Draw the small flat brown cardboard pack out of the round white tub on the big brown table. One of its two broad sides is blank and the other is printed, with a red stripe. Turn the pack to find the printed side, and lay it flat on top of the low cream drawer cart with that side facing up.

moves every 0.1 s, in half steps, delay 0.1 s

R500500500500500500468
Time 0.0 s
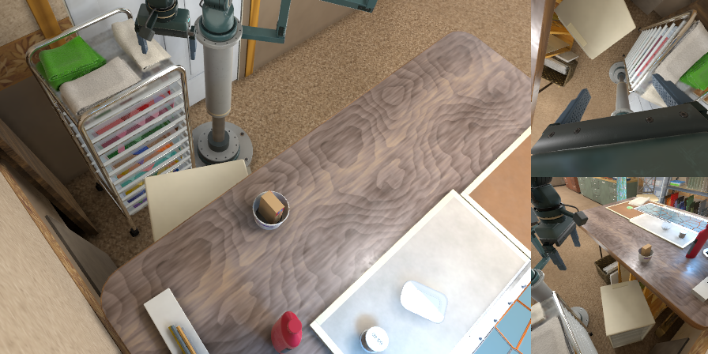C563 R461704438500600500400500506110

R507504484497502500500
R519512461491506502500
R534522432487510503500
R545528413483512504500
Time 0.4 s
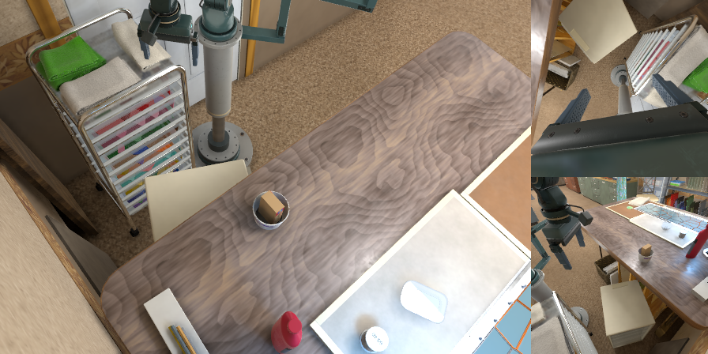C563 R464706433499600496400500509100

R554534400480514504500
R557534400478514505500
R561534402477514506500
R565534406477514506500
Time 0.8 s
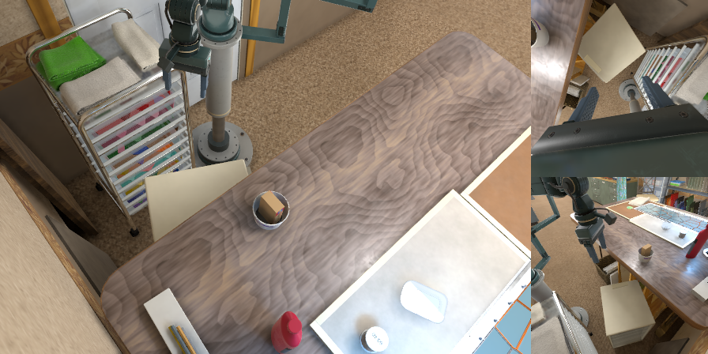C563 R475713413495598483402498519078

R570536410477516506500
R573536413475516508500
R580536418474514509500
R583536422472514510500
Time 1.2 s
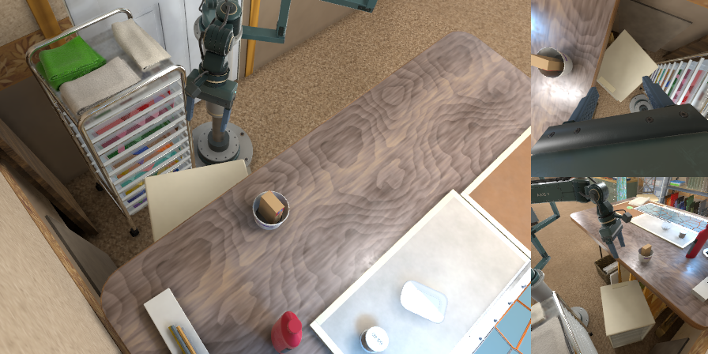C563 R489720394487594468405497530078

R586536431472514510500
R591536437471514512500
R593534446471514512500
R601534452468514514500
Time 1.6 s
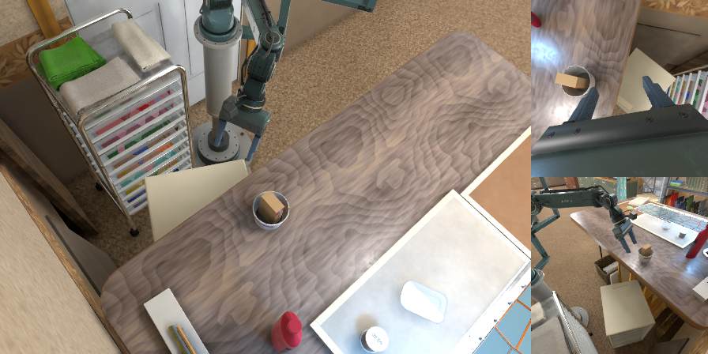C563 R510728379474583450409497542078

R601532465466512515500
R602532475466510515500
R599528485466510515500
R596528493466508515500
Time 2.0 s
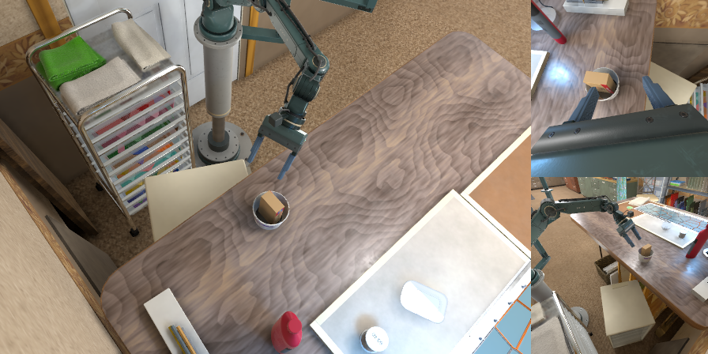C563 R531735373461565435413498550078

R574526495470506514500
R549526490478504511500
R522516492487502506500
R507508496
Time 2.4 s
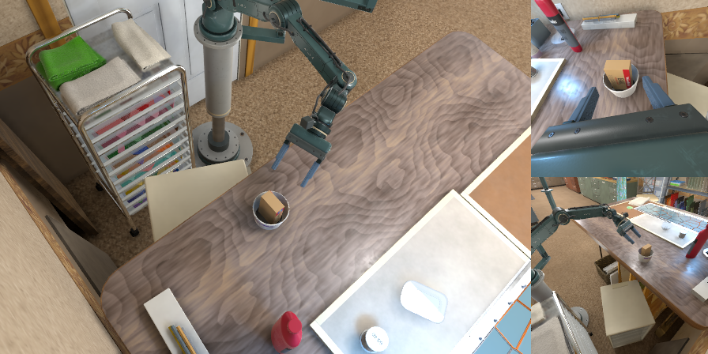C563 R542740372454550427415500553078

hold
hold
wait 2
R487514482
R474528462500500500497
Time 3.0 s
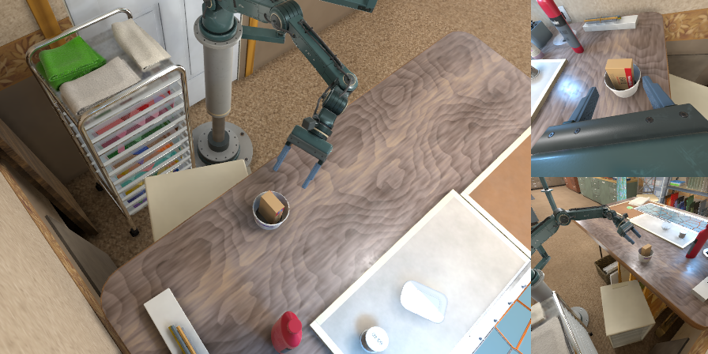C563 R542740371454550426415500553078

R461542447
R460544443
R466538450
R478526464
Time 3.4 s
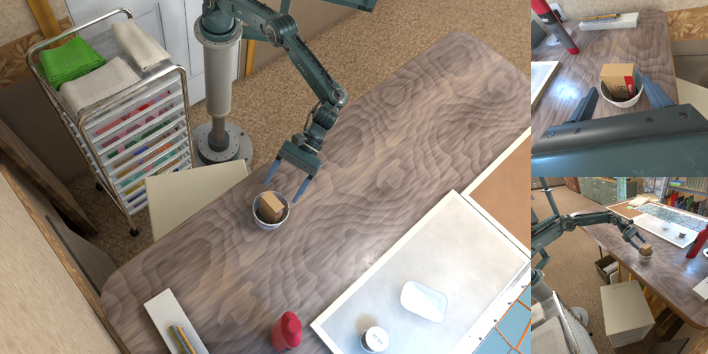C563 R535748361454550427415500553075

R490512482500500500497
R496504493
R499500498500500500497
R500500500
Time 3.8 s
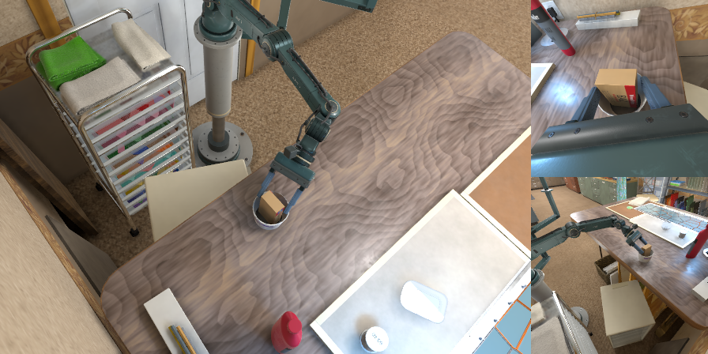C563 R533751357454550427415500553072

R501500502500500500497
hold
R500498500500500500497
hold
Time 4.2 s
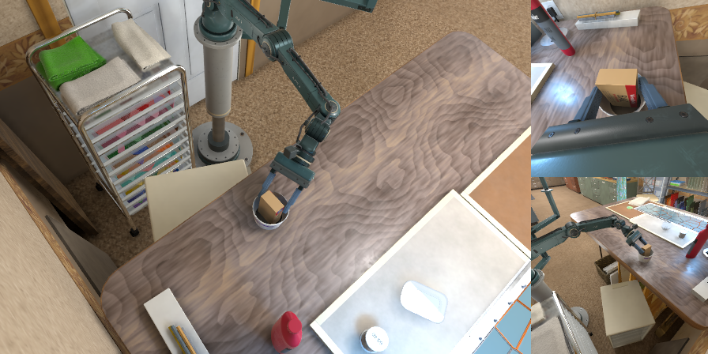C563 R533751357454550427415500553065

R500500500500500500497
hold
hold
R502496499
R502478499500494500500
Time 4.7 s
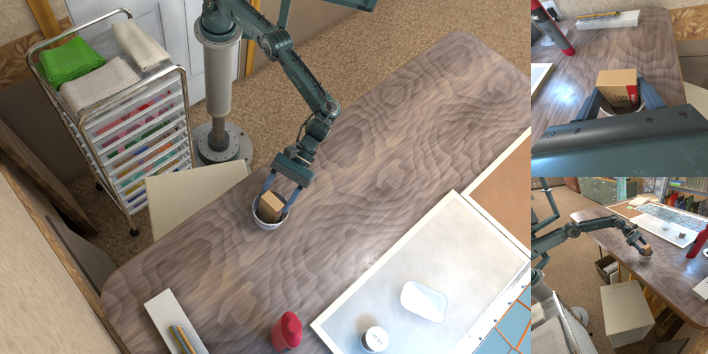C563 R533751357454550427415500553063

R500456500500488500500
R497432503499482498500
R498426501500480500500
R498432501500482500500
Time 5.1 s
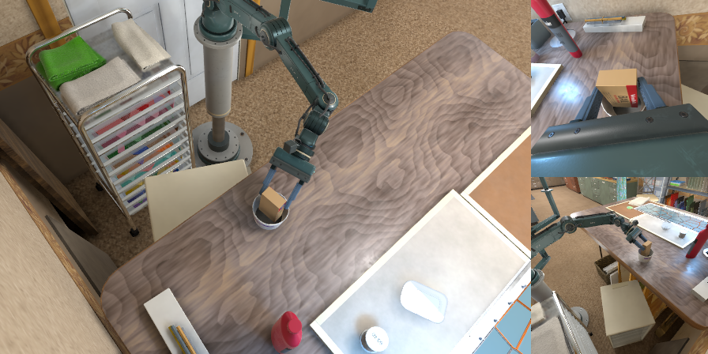C563 R533741357461550422411500545063

R501454502500486500500
R500474500
hold
hold
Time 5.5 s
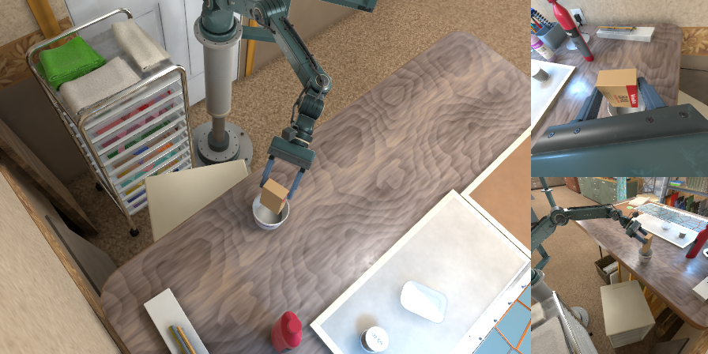C563 R533732357468550420407500537063

hold
R476498512
R448496525502500499500
R418494540502506493500
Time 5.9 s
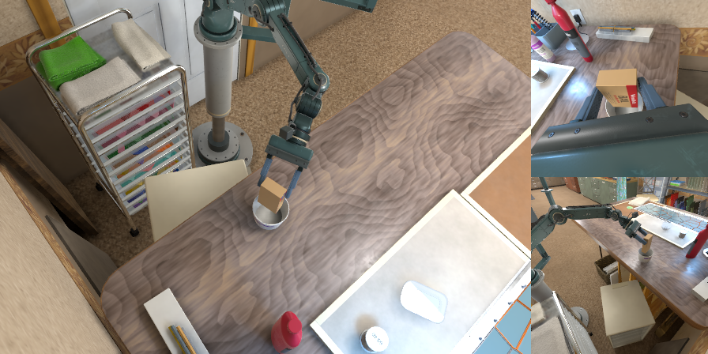C563 R528732360468550420407500538063

R405496548501510486500
R399498551503516479500
R401502549505520472500
R412506545507522468500
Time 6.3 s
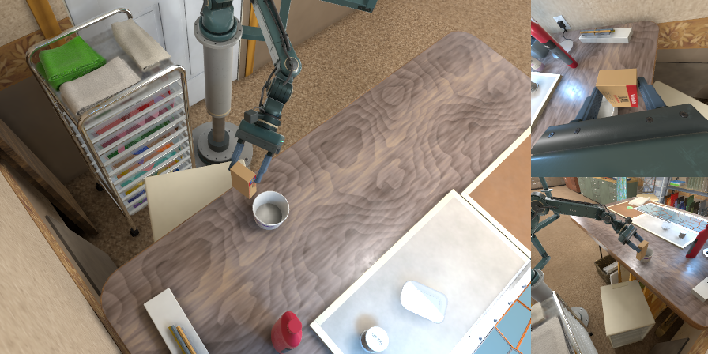C563 R510732368467555423411510545063

R418508543506524466500
R426510539506524466500
R426514539506524466500
R427516538506522466500
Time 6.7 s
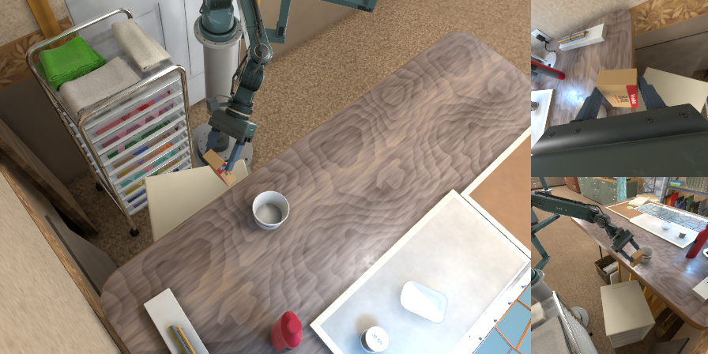C563 R492734378470567432427530561063

R430522538506522466500
R431530537507522468500
R436538536507524468500
R442548530506524466500
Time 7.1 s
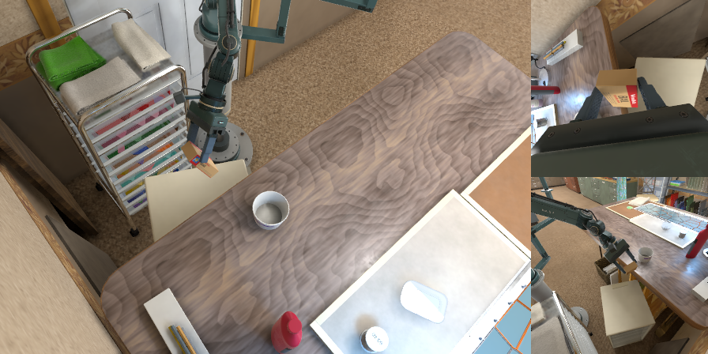C563 R478740385477576439446542573063

R452558527506524466500
R469570519506522466500
R483578511507522468500
R495582507507522468500
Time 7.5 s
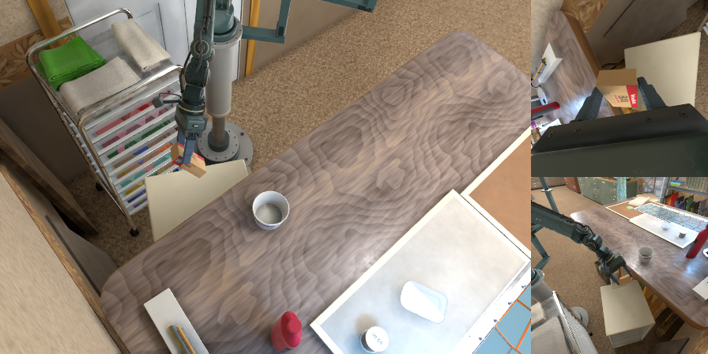C563 R470754390486583446470549582063

R501586504506524466500
R504584502506522466500
R506584500506522466500
R506582500504522468500
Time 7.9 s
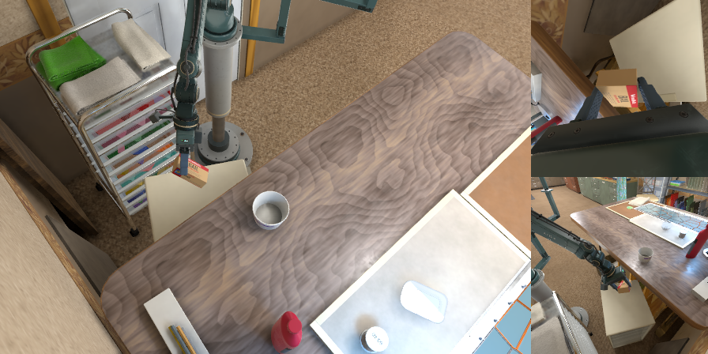C563 R471771390499587451496549587063

R504582502504524468500
R504582502506524466500
R504584502506522466500
R506584500506522466500
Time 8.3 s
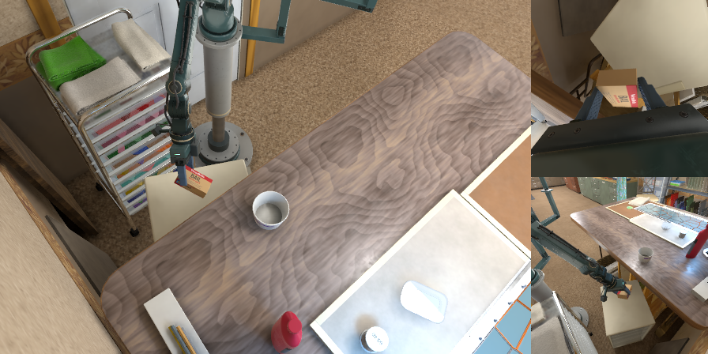C563 R472786390509588453519545587063

R504584502506522466500
R506590500506522466500
R503600500506522469500
R503608500505518475500
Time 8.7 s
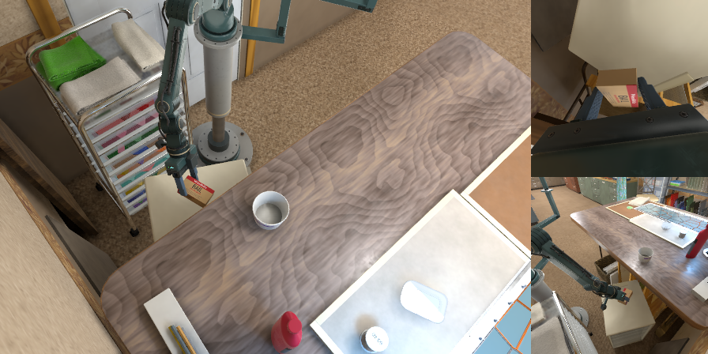C563 R473808390524586454545532584063

R503612500502514480500
R503604500501508489500
R500592500500504494500
R499566498
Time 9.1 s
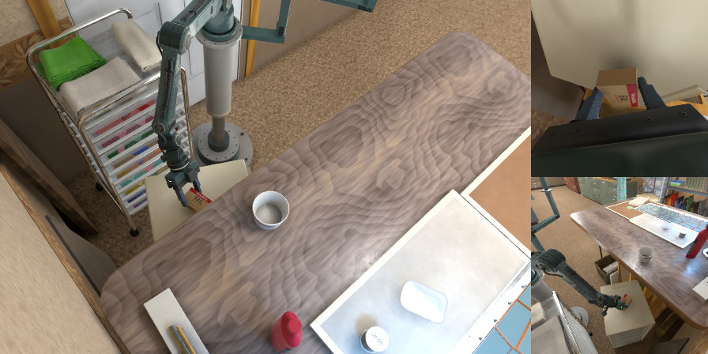C563 R473829390529584454553526581062

R498542501
R500520500
hold
hold
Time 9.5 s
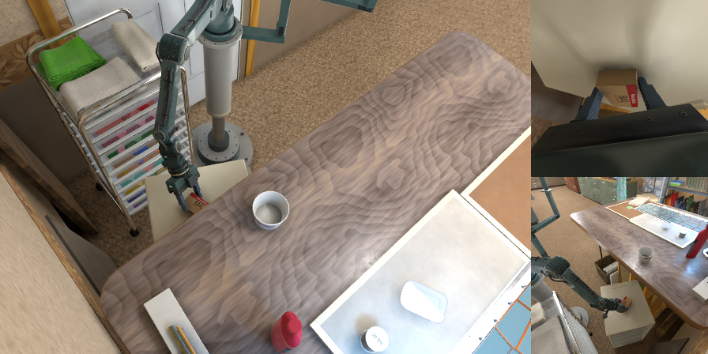C563 R473834390530583454553526580063

hold
R501506502501500502514
hold
hold
hold
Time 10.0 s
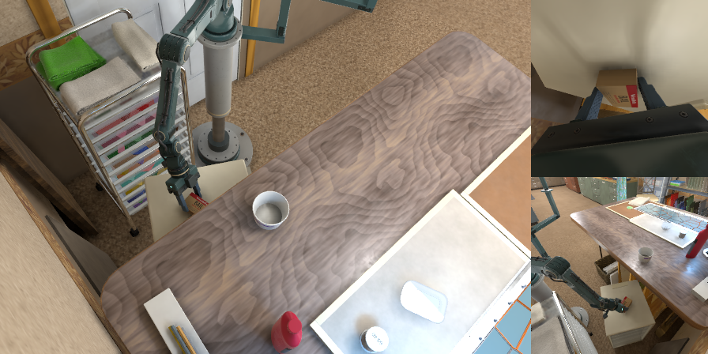C563 R473834390529584454554525581070

hold
hold
R502496509
R500478513
R495448512
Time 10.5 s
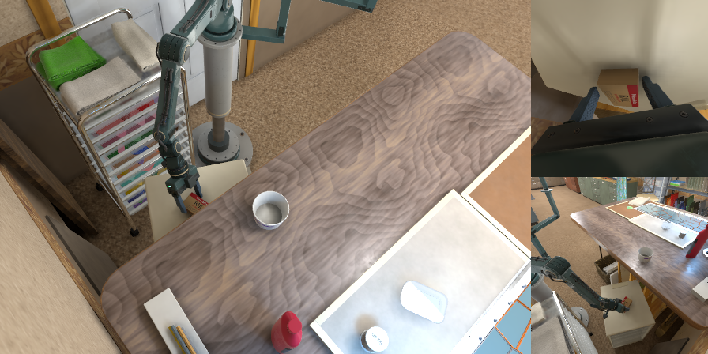C563 R473834391529584454553525581077

R490424513
R490414513
R492414512
R493426511
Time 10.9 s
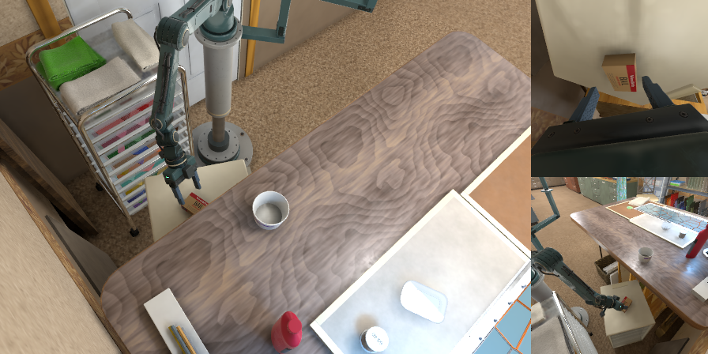C563 R471818393529584454553526581077

R494444508
R497466505
hold
hold
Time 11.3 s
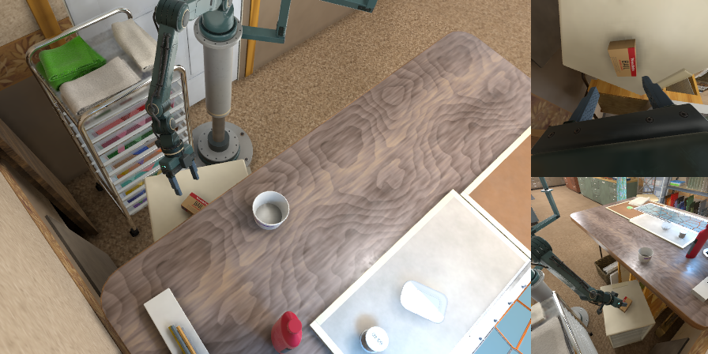C563 R470808395529584454553526581077

R500500500
hold
hold
hold
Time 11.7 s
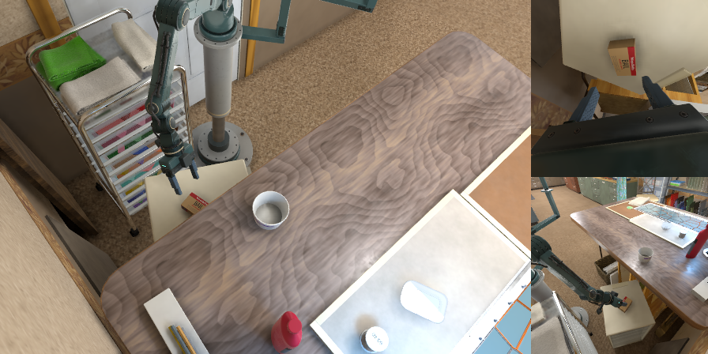C563 R470808395529584454553525581077

hold
hold
hold
hold
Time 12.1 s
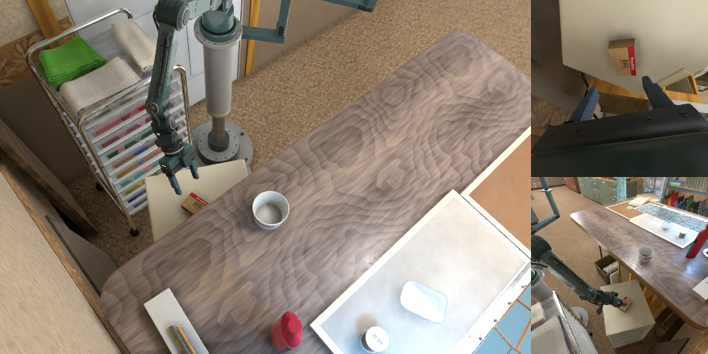C563 R470808395529584454553525581077

done
